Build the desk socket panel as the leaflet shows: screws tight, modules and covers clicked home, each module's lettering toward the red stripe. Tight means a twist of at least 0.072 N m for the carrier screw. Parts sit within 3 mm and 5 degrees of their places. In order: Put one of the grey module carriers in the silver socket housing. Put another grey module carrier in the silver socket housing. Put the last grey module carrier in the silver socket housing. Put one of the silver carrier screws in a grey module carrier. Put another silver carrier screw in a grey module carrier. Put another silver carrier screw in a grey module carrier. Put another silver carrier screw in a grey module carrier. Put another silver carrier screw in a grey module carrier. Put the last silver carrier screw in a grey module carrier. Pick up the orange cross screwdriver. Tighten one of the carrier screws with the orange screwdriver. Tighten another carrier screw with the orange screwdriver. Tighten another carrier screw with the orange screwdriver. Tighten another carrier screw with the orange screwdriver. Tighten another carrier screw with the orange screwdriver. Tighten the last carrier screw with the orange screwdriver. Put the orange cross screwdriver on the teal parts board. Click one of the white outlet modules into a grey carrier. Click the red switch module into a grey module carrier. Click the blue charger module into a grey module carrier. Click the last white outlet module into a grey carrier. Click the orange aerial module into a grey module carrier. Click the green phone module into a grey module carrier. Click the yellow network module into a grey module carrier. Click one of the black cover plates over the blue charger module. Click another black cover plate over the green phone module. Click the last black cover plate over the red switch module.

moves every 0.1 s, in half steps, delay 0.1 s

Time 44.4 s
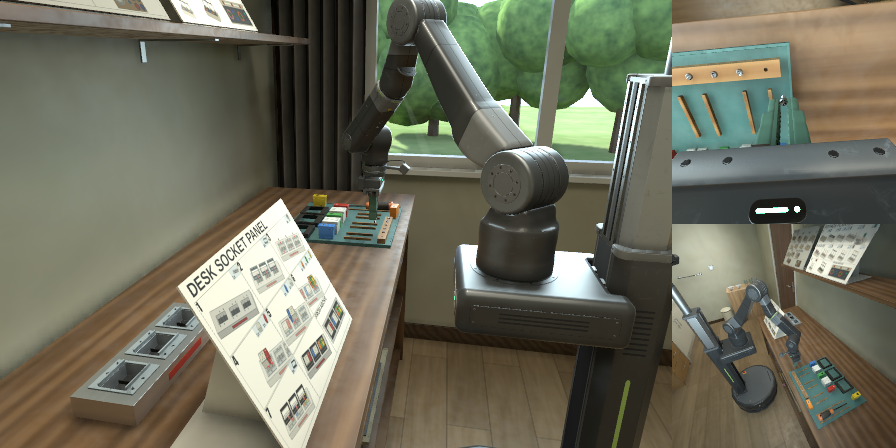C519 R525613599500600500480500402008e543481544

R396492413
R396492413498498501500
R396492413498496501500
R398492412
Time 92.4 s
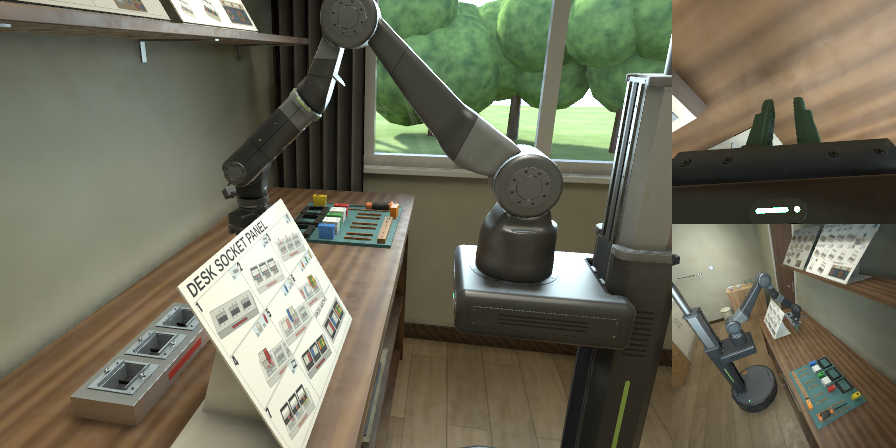C519 R456614521500600500562500579021e508484493

R569500613500526500500
R570500612502524499500
R569500611502524499500
R572500608500526500500
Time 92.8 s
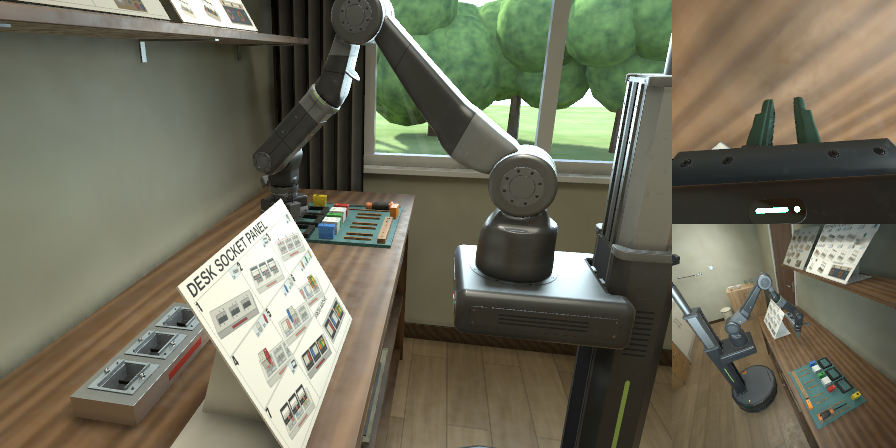C519 R471614546500600499576500565021e514482509

R575500609500528500500
R577500607502526499500
R577500605502526499500
R577500605503526500500
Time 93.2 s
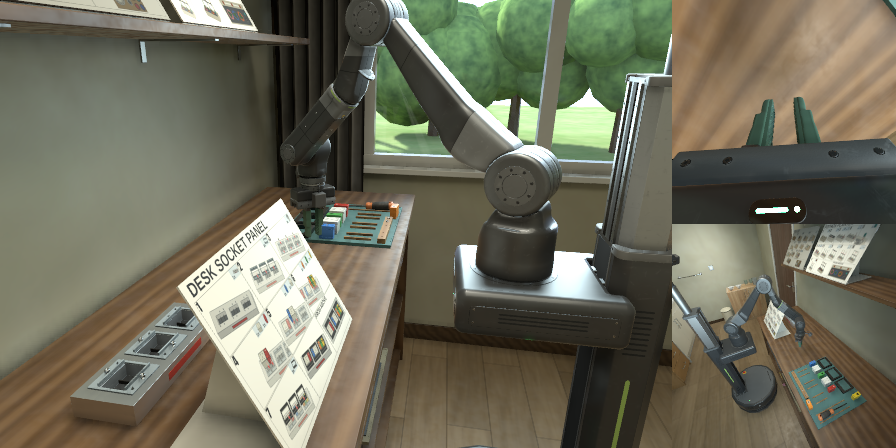C519 R487614570500600499587501548021e522483524

R577502605503526500500
R579502603500526500500
R580500602500528500500
R580500602502528499500
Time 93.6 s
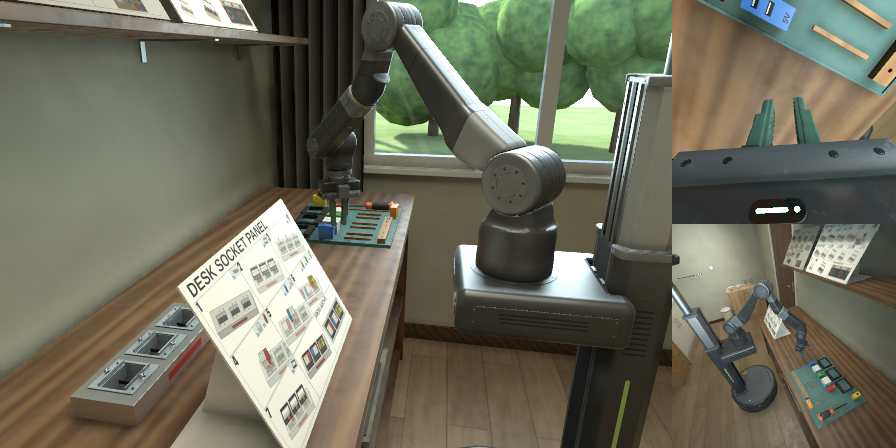C519 R507615597499600499596501527021e534486542

R580502602502526499500
R580502602502526499500
R582502601502528499500
R582500601500528500500
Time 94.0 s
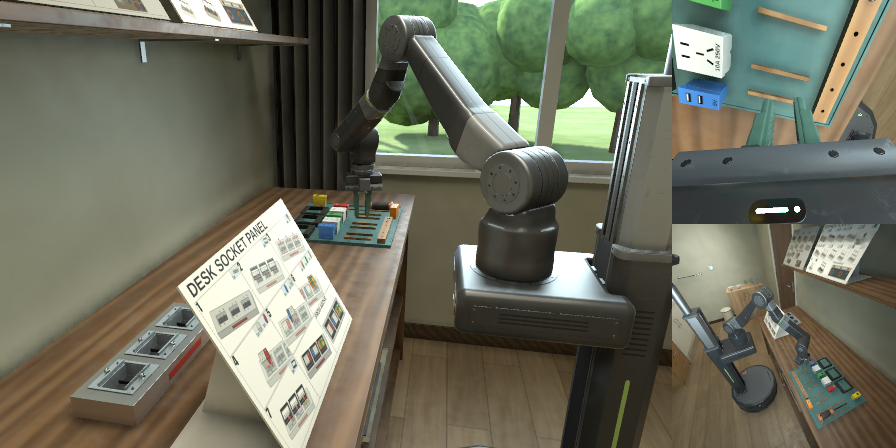C519 R524616620500600500600500506021e544493556

R581502599500526500500
R576516593502524499500
R566532580502522499500
R541538547
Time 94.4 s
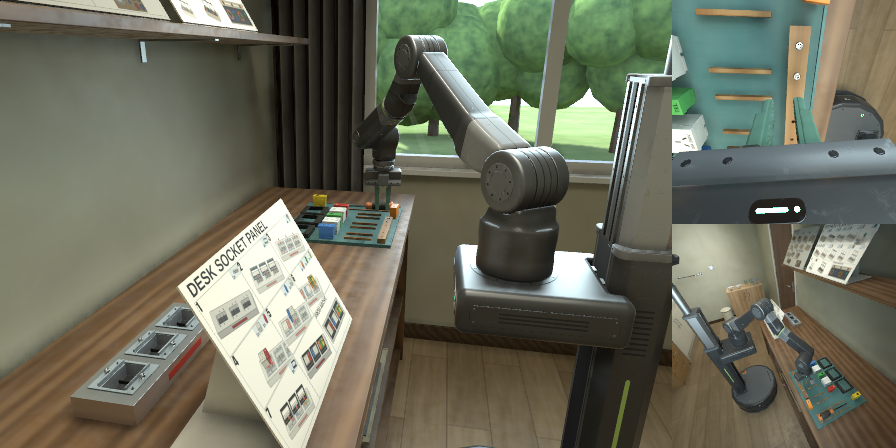C519 R539619639500600499599500489021e551501565

R514536515503504500500
R500520500
R500506497
R500500497500500500500
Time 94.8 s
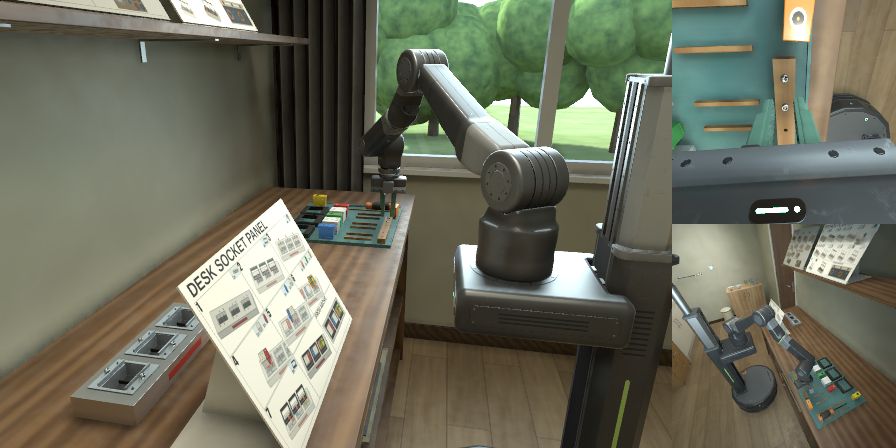C519 R542625643500600500599500486021e553508571

R500498497
hold
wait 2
R499498496
R501498494
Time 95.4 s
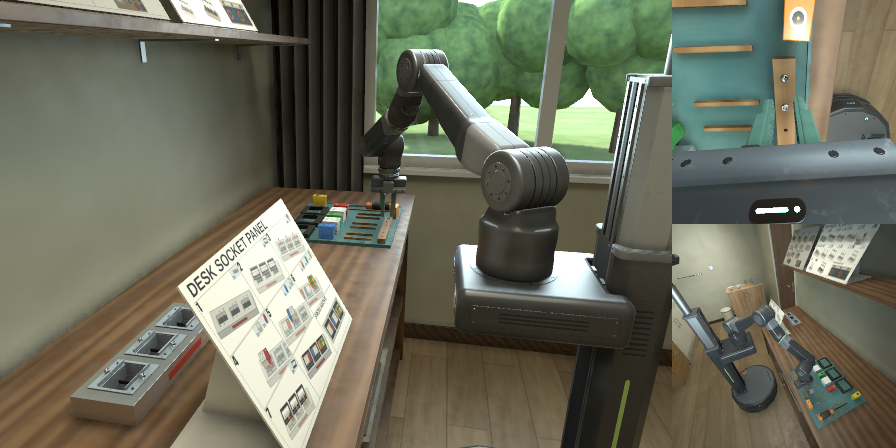C519 R542625643500600500599500486021e553509571

R501498494
hold
hold
R502506499
R502514499
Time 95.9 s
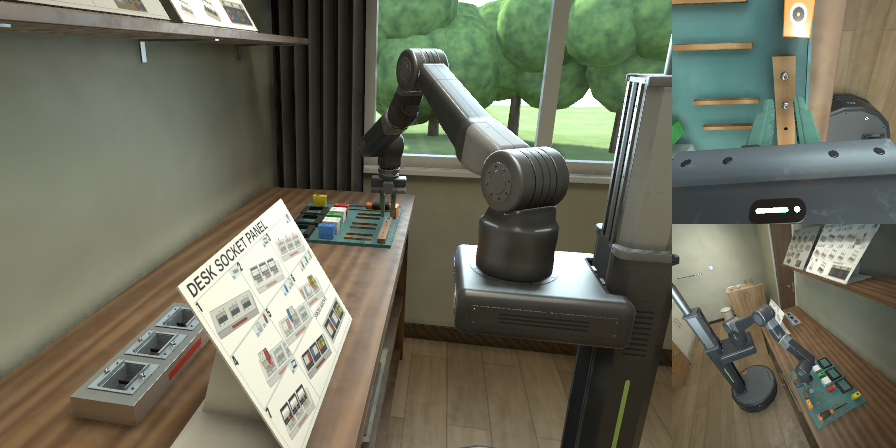C519 R542625642500600500599500486021e553508570

R502516496
R502512496
R500506497
R502502499
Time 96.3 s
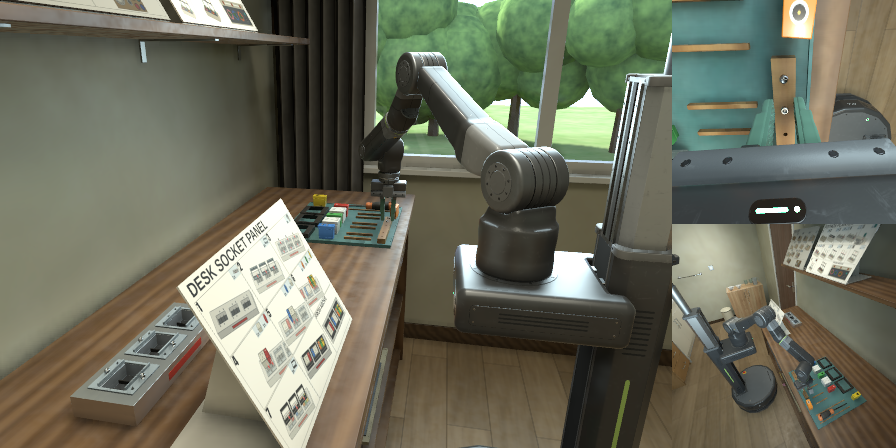C519 R542629642500600500599500486021e553510571

hold
hold
R500498497500500500494
hold
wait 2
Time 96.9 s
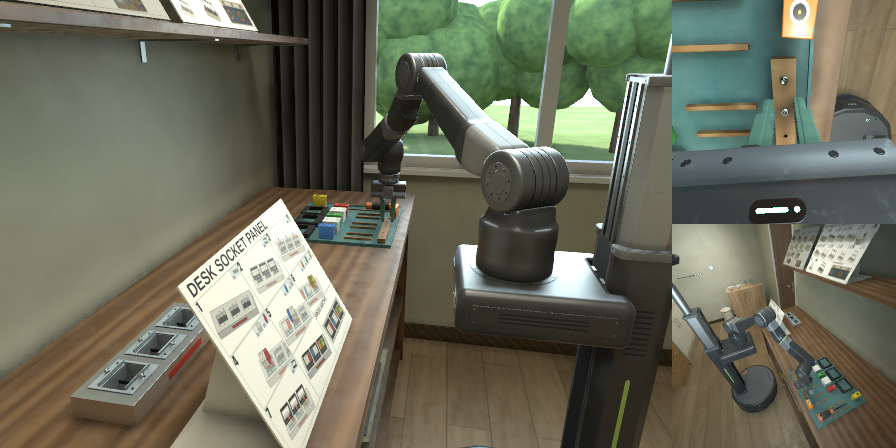C519 R542629642500600500599500486021e553511571

R502498499500500500495
hold
R502498499500500500497
hold
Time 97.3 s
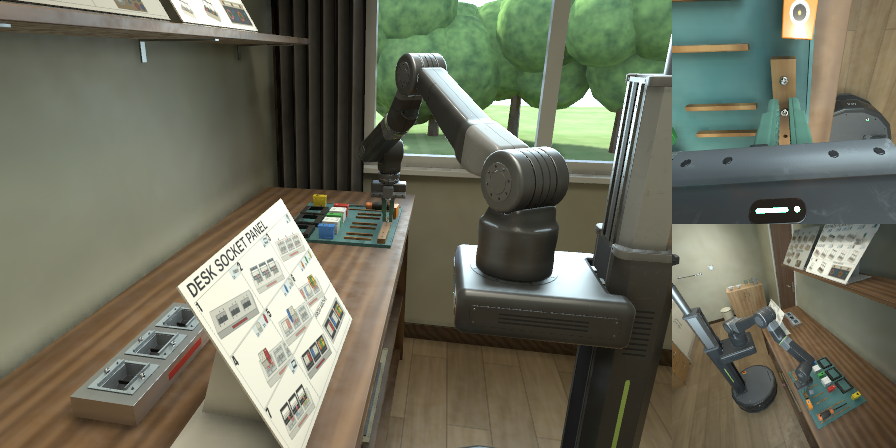C519 R542629642500600500599500486008e553511572

R500496497
R500484497
R500466497501500502497
R500444497
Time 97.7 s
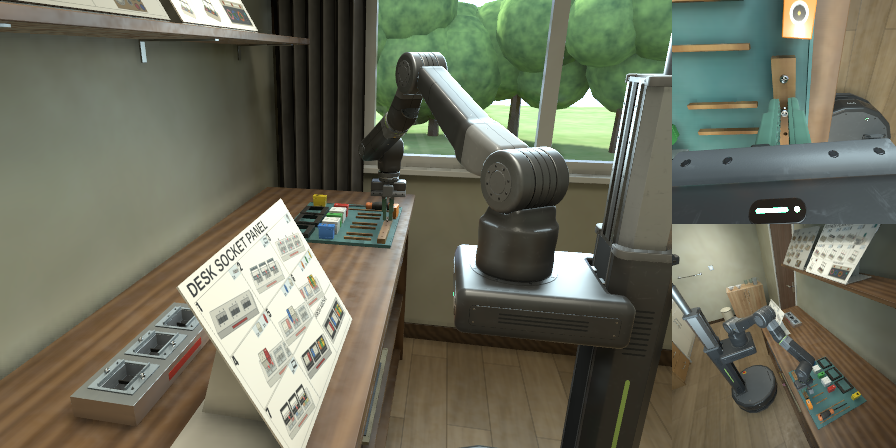C519 R542626642500600500599500486008e553508571

R497432490500498500500
R470438457500490500500
R441454419500480500500
R424474400500474500500
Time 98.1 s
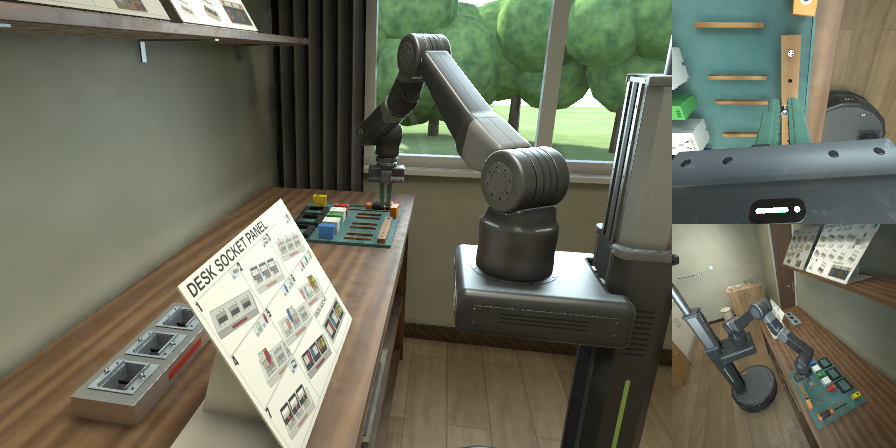C519 R536613633499600500600501493008e551496562

R420490395500472500500
R420498392500472500500
R420498392500472500500
R420498392500472500500
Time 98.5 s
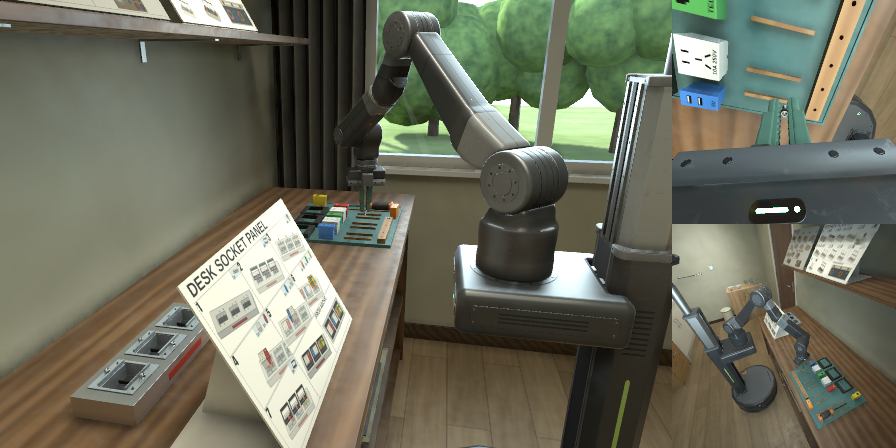C519 R520612613500600500599500512008e543489552

R420498392498472501500
R420498392498472501500
R420498392500474500500
R419498391500474500500
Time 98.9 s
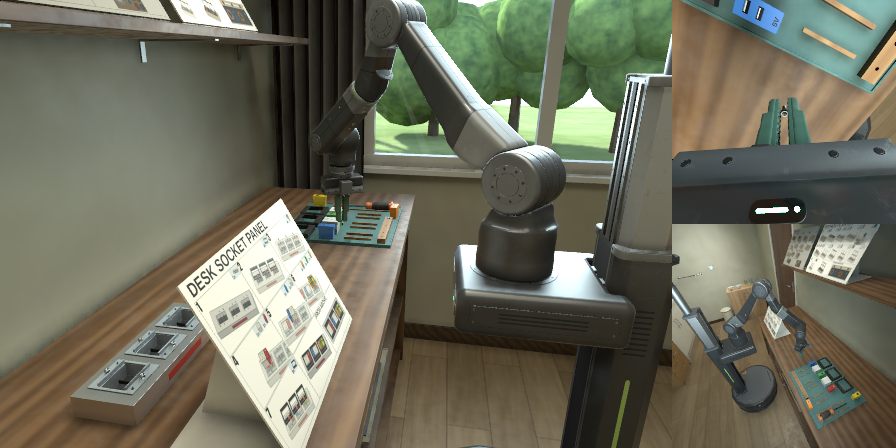C519 R502612589500600500594500533008e533483538

R420498392498472501500
R420496392498472501500
R420496392500472500500
R420498392500472500500
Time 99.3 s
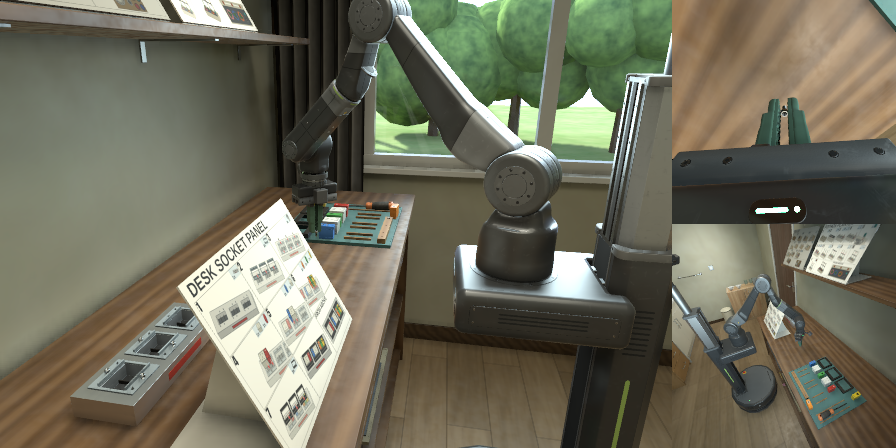C519 R482612563500600500584500555008e521481520

R420500392498474501500
R420498392498474501500
R420498392498472501500
R420498392498472501500
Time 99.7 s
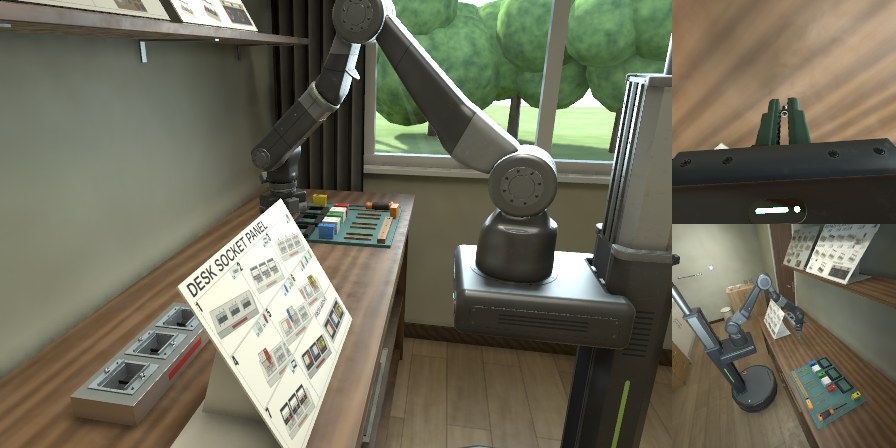C519 R464612539500600500571500571008e513482505

R422498394500472500500
R422498394501472502500
R420498392500474503500
R420498395498474501500
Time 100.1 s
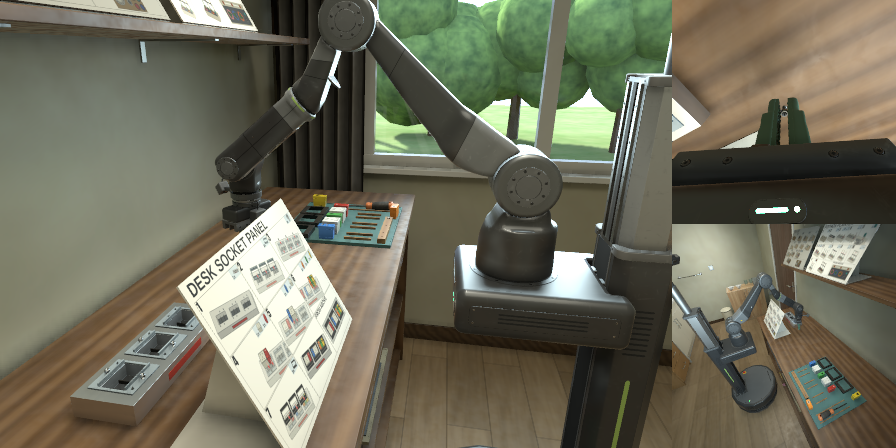C519 R448612518500600501556500583008e508485494

R420498395500472500500
R422498394500472500500
R422498394498472501500
R422502398498472501500
